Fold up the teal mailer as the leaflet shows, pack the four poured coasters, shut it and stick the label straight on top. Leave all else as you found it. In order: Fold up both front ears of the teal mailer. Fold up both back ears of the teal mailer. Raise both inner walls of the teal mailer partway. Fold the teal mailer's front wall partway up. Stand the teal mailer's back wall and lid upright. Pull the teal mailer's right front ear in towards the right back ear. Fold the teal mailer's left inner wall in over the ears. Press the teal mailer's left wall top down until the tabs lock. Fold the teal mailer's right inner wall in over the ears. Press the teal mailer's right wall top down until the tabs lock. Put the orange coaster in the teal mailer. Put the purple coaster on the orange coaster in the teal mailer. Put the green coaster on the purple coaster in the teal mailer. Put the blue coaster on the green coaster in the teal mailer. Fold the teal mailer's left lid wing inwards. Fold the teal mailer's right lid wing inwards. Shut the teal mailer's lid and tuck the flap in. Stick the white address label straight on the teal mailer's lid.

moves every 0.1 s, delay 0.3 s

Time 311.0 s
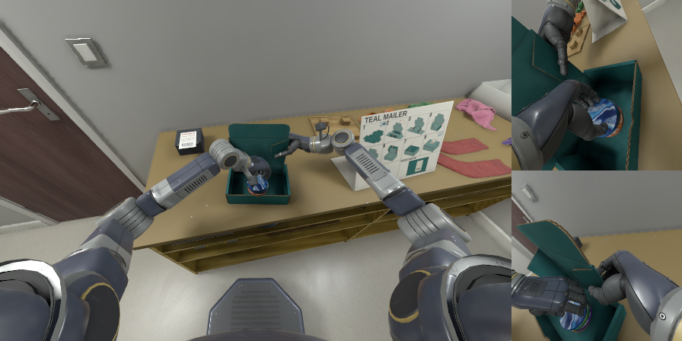C551 R518619369421556476471500596004t515532624i520553623m501550625r487549622l472550609e600598286 L502638349501600500419501441045t515484624i521423625m504423625r487423622l473421609e416605294 E499551

R505501494t501497500i500505501m500502499r500502499l500505500 Lm501500501
R509501495t500490500i500515501m501517498r501513498l500515500
R514501495t500485500i500521501m502523499r502521498l500521500
R519500495t500485499i500523499m503518497r501521496 Lm499501500
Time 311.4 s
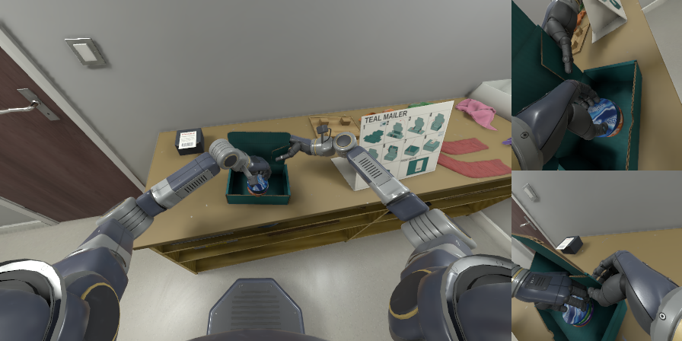C551 R519619366421556476471500596013t515528624i521556624m501556626r486555624l472553609e601599283 L502637349500600500419501441045t515483624i521423625m504423625r487423622l473421609e416605294 E499551

R525499496t500493500i500516499m504509499r502515497l501511500e508498491
R530500497t500502501i500506500m502499500r500503500l501506500e509497490 L499509498i501500500
R536500497t500506501i500495501m501497501r500497501e508498489 L499499498
R539498497501501499500t500497500i500499501m500505501r499503502l501507500e508498488 L498488496t501500499i501496500m500497500r500497500l500496500
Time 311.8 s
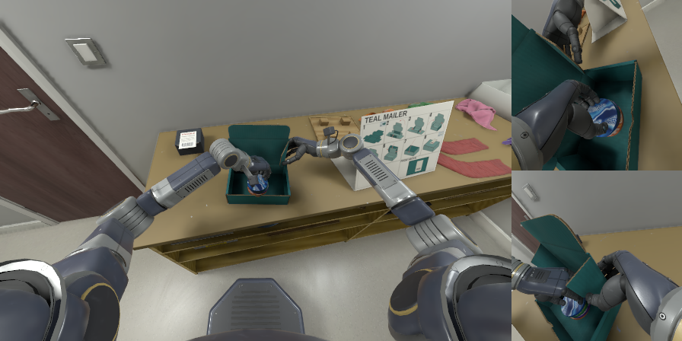C551 R525619364421556475471500596048t515515624i521577625m502578625r488575621l472572610e603600280 L502637349500600500419500441044t515483625i520424625m504423625r487423622l473421609e416605295 E499551

R526492497506503497500t500495500l500506500e509498485 L497476485t500512500i500487500m500488500r500488500l500488500
R509485496512506494500m500506500l500506500 L493471472501500498500t500523500i500479500m500480500r500483500l500482497
R499482495515508492500i500501500l499504499 L482476465500499495500t500527499i500475499m500476500r500475500l500480493e479505480
R498482496515508492500 L470483464499498492500t500521498i500482499m500481500l500489495e472513465
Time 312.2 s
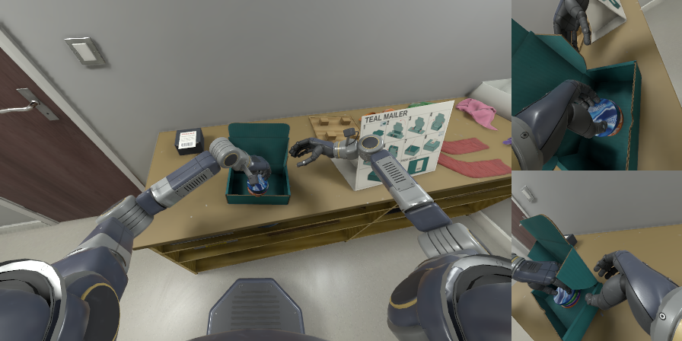C551 R540619362421556476471500596048t515516625i521580625m504578625r488578621l473579610e607599274 L501635348499600500419499441042t515480625i521424625m504423625r487422622l473420609e416604294 E499551

R498483497515508493500 L463488465498498491500t500512498r500488499l500492496
R498483498515508493500 L461491467498500491500
R499483497514508493500 L460493475499505492500
R499484497514508492500 L460496484501510494500
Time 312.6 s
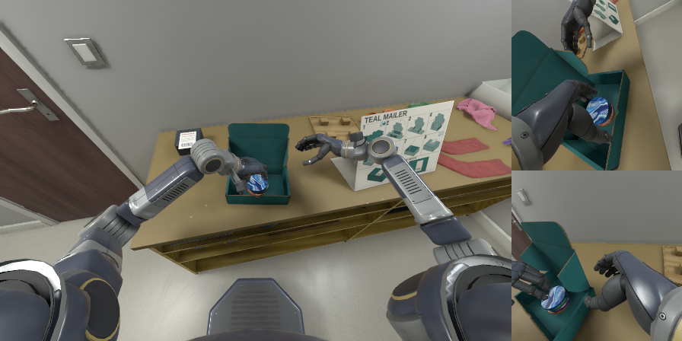C551 R542613362426567497481483597058t515510625i521583625m504584625r487583622l472586609e611599266 L494625335506600500421505439095t515507624i521396625m504398626r487397622l473400604e407606286 E499551

R499485497515508492500e504497489 L464499496503515496500
R499484497515508493500 L468501506503517498500
R499484497515508493500 L471502510503518500500
R498485498515508493500 L472503510504518500500
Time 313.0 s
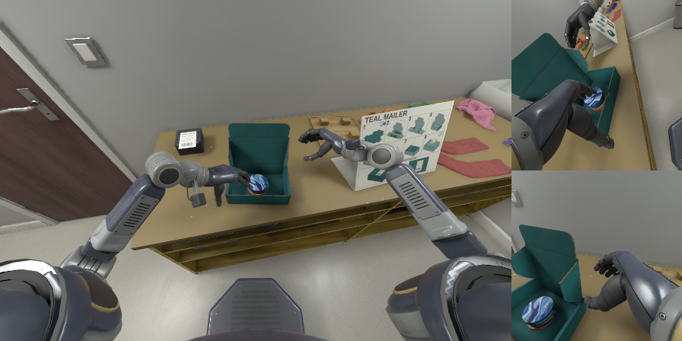C551 R543606362435573521489464593058t515510625i521583625m504584625r487583622l472586609e613598260 L478622325518598499418515444096t515512623i521396625m504394626r487393621l472395602e399613264 E499551

R499485498515508492500 L473503510504518499500
R499484497515508492500 L472502510504517500500e492487510
R499484497515508492500 L472502510505517500500e492486512
R500485498515508492500 L475502509504516500500e494487513
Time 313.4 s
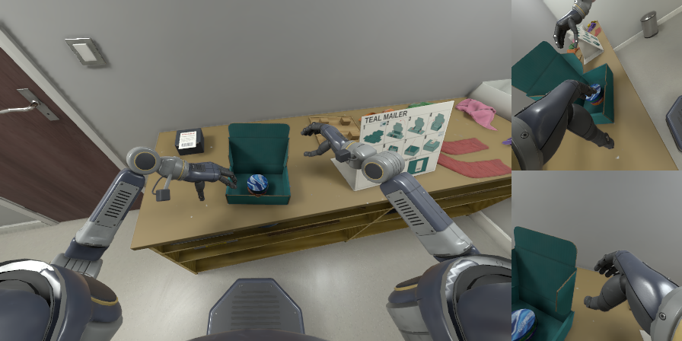C551 R543599362447572545495445583058t515510625i521583625m504584625r487583622l472586609e611603255 L465623328520598500407519469096t515512623i521396625m504394626r487393621l472395602e395610263 E499551

R500486498515508493500 L485501505502510500500
R499486498515508493500 L495500501501504500500
R499485497515508492500
R500485497514508492500
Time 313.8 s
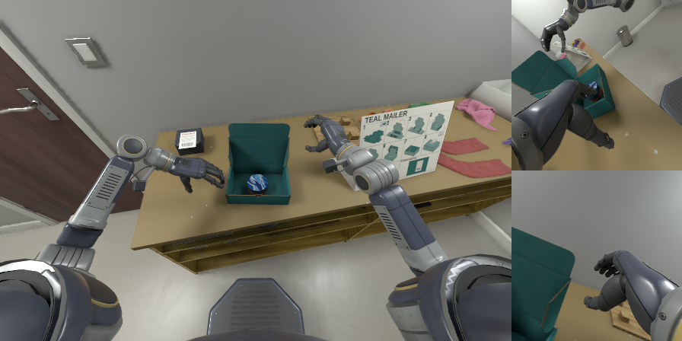C551 R543592362461565566497428569058t515510625i521583625m504584625r487583622l472586609e601615252 L454624332521598500402521495096t515512623i521396625m504394626r487393621l472395602e392605267 E499551

R500486498515508493500
R499486499515508493500
R499486499515508493500
R498485499515508493500
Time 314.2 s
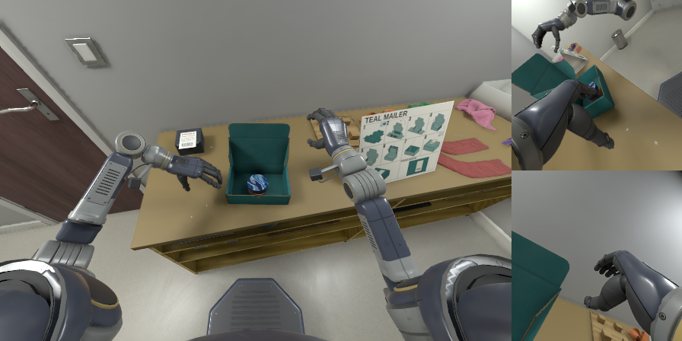C551 R543585362477552582495415552058t515510625i521583625m504584625r487583622l472586609e586625249 L453624333521598500402521498096t515512623i521396625m504394626r487393621l472395602e392604268 E499551

R495482499514508493500
R490480499513508493500
R479476499509505495500e488501517
R469471499e506496532
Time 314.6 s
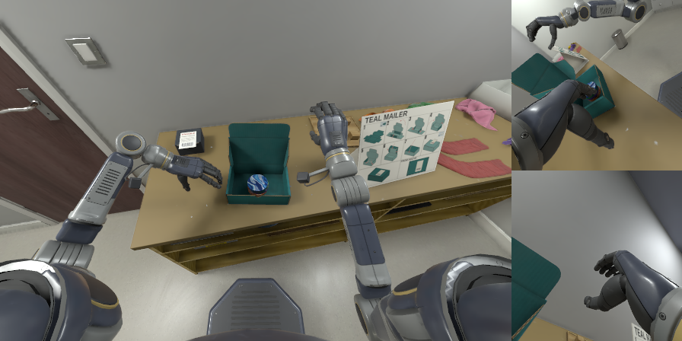C551 R543578363492533594491406533058t515510625i521583625m504584625r487583622l472586609e570632246 L453624333521598500402521498096t515512623i521396625m504394626r487393621l472395602e392604268 E499551

R478475498e506495529
R491489498e501498513
Re500500502
R500499498501500500500
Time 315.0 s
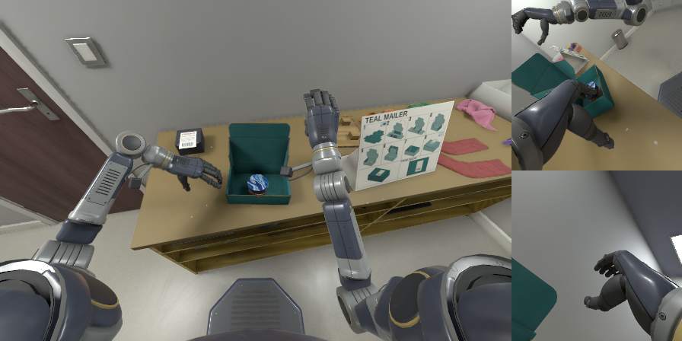C551 R535567363501522598486403522058t515510625i521583625m504584625r487583622l472586609e564632254 L453624333521598500402521498096t515512623i521396625m504394626r487393621l472395602e392604268 E499551

hold
hold
hold
R501500499
